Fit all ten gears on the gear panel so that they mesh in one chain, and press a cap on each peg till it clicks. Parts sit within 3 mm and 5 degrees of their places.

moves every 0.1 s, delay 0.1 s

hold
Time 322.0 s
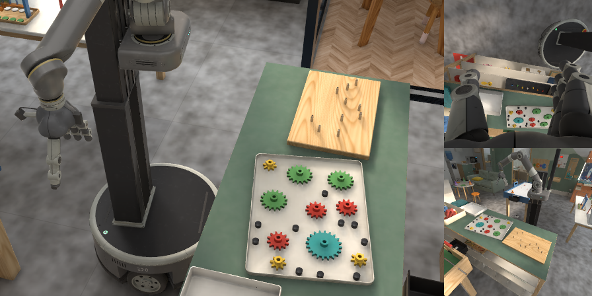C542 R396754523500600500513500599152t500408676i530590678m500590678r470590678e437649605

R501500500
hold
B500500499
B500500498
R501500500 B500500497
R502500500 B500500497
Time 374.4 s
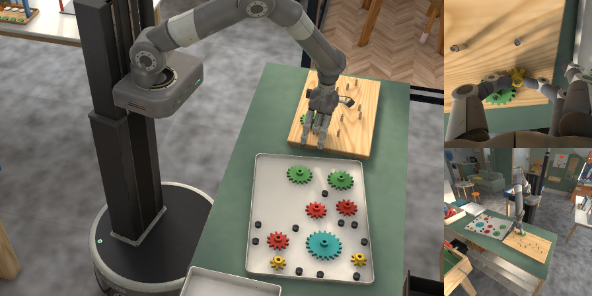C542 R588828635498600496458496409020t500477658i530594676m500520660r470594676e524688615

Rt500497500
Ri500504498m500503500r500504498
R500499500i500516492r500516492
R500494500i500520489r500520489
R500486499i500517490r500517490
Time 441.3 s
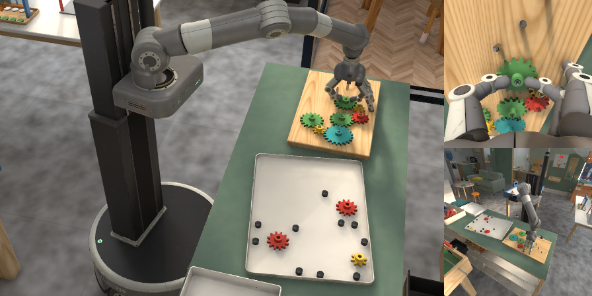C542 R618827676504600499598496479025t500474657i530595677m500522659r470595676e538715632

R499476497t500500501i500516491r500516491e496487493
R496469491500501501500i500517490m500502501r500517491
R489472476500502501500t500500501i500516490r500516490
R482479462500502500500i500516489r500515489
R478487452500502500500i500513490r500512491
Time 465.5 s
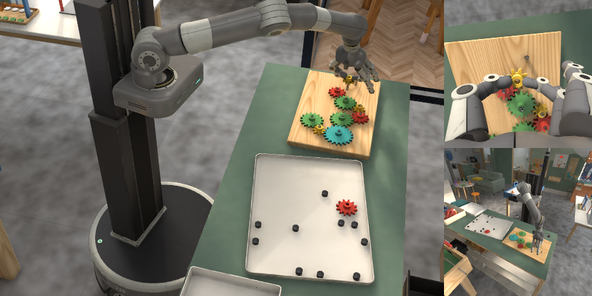C542 R624818699515596523590496456018t500477658i530595677m500518660r470595677e538714631

hold
R500500500
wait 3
Ri500506497r500506497
hold
hold
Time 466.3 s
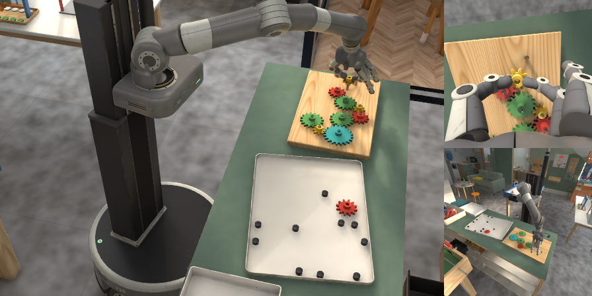C542 R624818699516596523590496456018t500477658i530597675m500518660r470597675e538714631

Ri500506497r500506497
Ri500506497r500506497
Ri500506497r500506497
Ri500505497r500505497
Ri500505497r500505497
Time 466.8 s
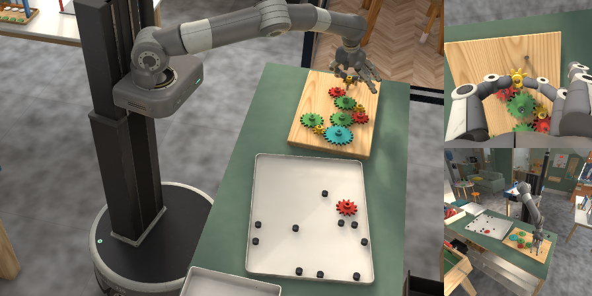C542 R624818699516596523590496456018t500477658i530606671m500518660r470605671e538714631

hold
hold
R500501500
R500503500
R499505500
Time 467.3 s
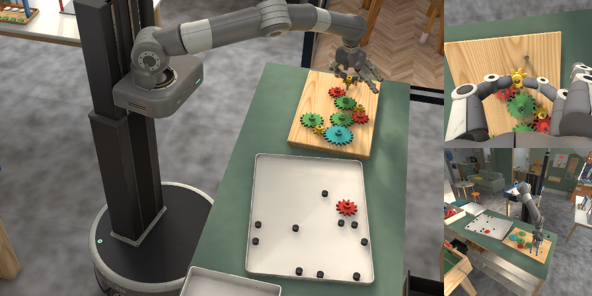C542 R624819699516596523590496456018t500477658i530610669m500518660r470609669e538714631

R499506500
R500506500
R500505500
R500505500
R500505500
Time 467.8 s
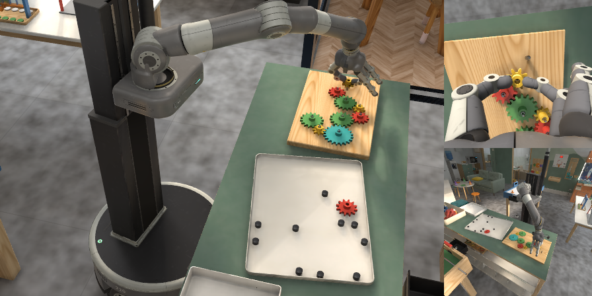C542 R624822699516596523590496456018t500477658i530610669m500518660r470609669e539716632

R500505500
R500505500
R500505499
R500505499
R500506500
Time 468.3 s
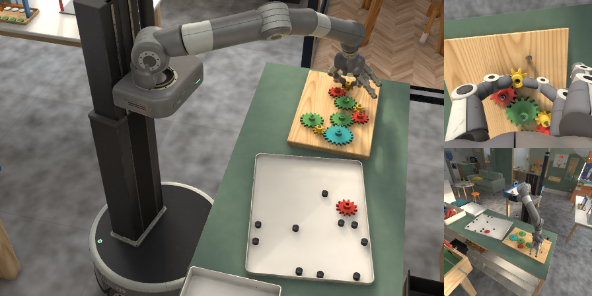C542 R624825699516596523590496456018t500477658i530610669m500518660r470609669e539718632

R500506500
R500505500e502507498
R500505500
R499504499
hold
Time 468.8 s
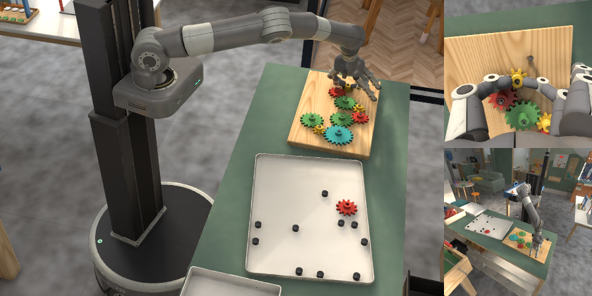C542 R624828699516596523590496456018t500478657i530610669m500518660r470610669e539720631

Ri500505496r500505496
hold
R500501500i500505496r500505496
Rt500502499i500501500m500496499r500501500
R500499500t500500501i500497503m500499500r500497503
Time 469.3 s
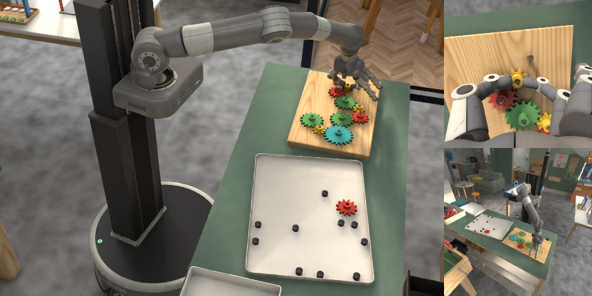C542 R624828699516596523590496456018t500478657i530615665m500518660r470615665e540720632

R500498500t500498500m500501500
Rt500497500m500503500
Rt500496499i500499500m500504499
Ri500499500
Rt500499500i500505496m500503500r500504497
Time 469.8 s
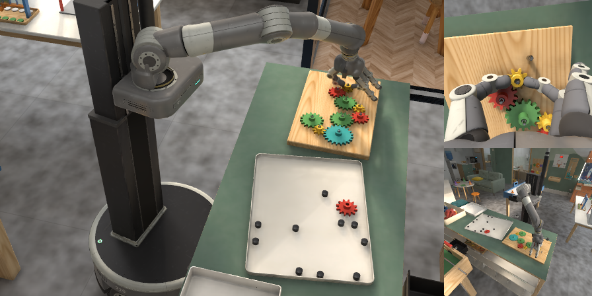C542 R624827699516596523590496456025t500474657i530608670m500522660r470611668e539720631

Ri500507495r500507495
R500497500i500516487r500507494
R500491500i500513490m500501500r500507494
R499481499
R499472498i500504496r500505496
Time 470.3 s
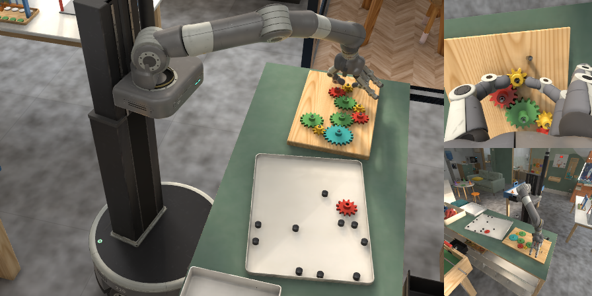C542 R624823699516596523590496456027t500474658i530619662m500524660r470616664e539717631

R498470489500502501500i500505496
R495474472500506501500i500504496r500505496
R494481457500510500500r500505496
R492489450500512500500r500505496
R491495449500512501500r500504496e487479468
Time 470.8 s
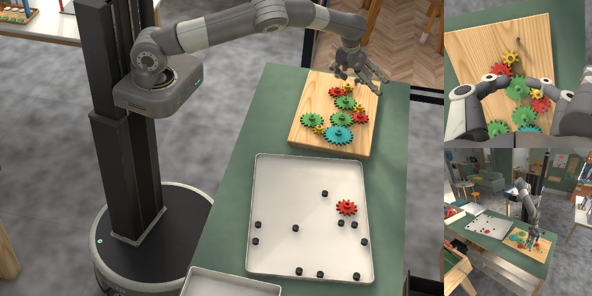C542 R622811682519596521583496444028t500474658i530624657m500524660r470622660e533703620

R491497449500511501500e487483469
R491498448500512501500e486484472
R491499448500512501500
R492500449500511500500
R492501449500512500500
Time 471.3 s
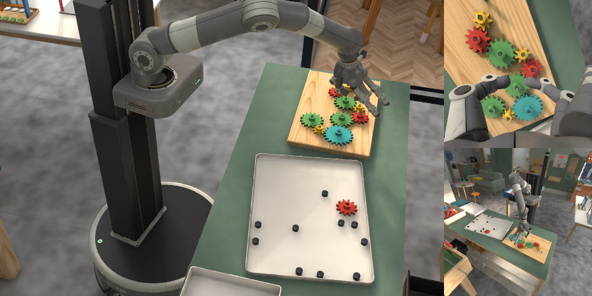C542 R617811653523596517569496427028t500474658i530624657m500524660r470624657e525693605

R491500448500512501500
R491500448500512501500
R492500448500512500500e485491480
R492500448499512500500e486493480
R491500449499512500500
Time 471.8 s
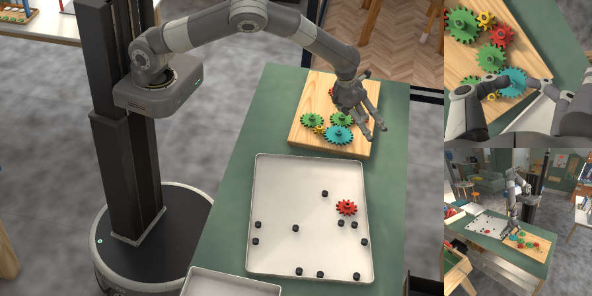C542 R612811625526596511550496413028t500474658i530624657m500524660r470624657e516688594

R491500449500512501500
R491500448500512501500
R492499448500512500500
R492500449500511500500
R491500449500511500500e488500483
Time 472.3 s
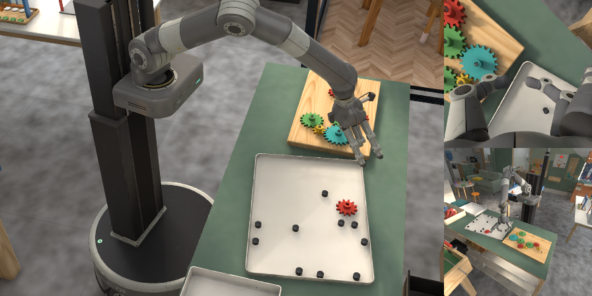C542 R607811596527596505529497404028t500474658i530624657m500524660r470624657e509685585

R492500448499512500500e488501484
R492500448499512500500
R491502449500512500500
R491504449500512500500
R492506450500512500500
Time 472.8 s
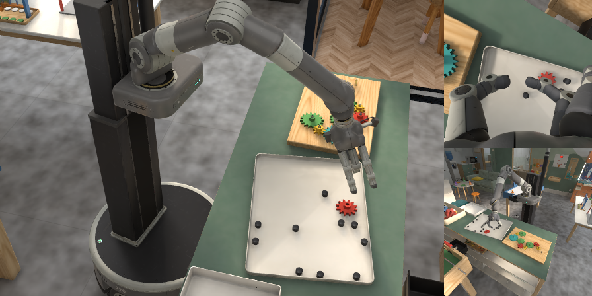C542 R602811567528596499506497400028t500474658i530624657m500524660r470624657e503687577

R492510453500511500500
R493515459499509500500
R495520468499507500500
R497520480499505500500e503515490
R498518489500503500500e503512493
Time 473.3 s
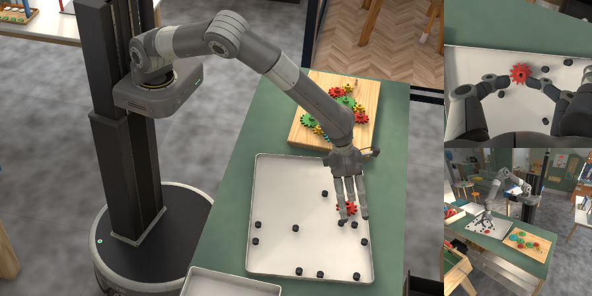C542 R599820548527596494491497401028t500474658i530624657m500524660r470624657e503694570

R499513496e504507498
R500506499e502503500
R500502501e501501501
Re500500501
hold
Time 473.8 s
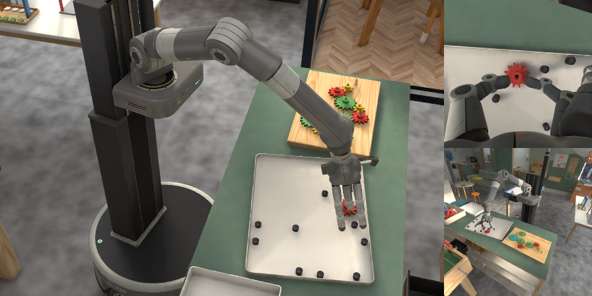C542 R599824547527596494490497401028t500474658i530624657m500524660r470624657e504696569

hold
R500505500
R500511500
R500515500
R500515499499501500500
R500512499
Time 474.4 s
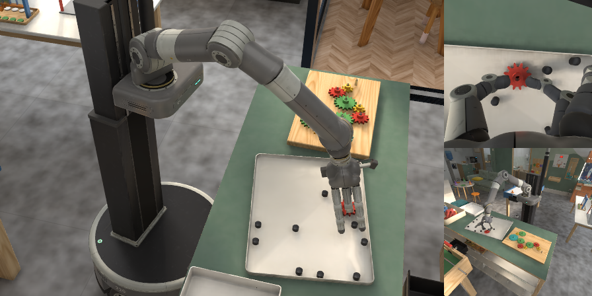C542 R599829547527596494490497401028t500474658i530624657m500524660r470624657e507700569

R500509501
hold
R500501500
hold
hold
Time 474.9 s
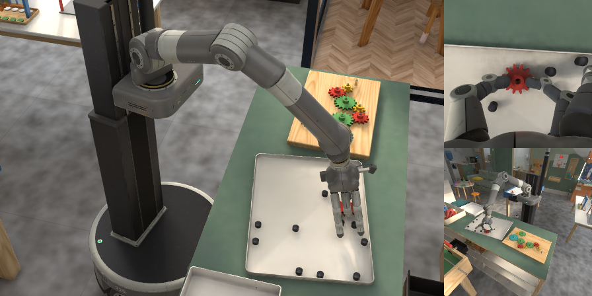C542 R599832546527596493489496401028t500474658i530624657m500524660r470624657e508701569

Rt500505500m500495500
R499501500
Rm500495500
R500501500t500503500m500495500
Rt500499500i500499501m500498499r500499501
R500501500t500501499i500495504m500495498r500495504
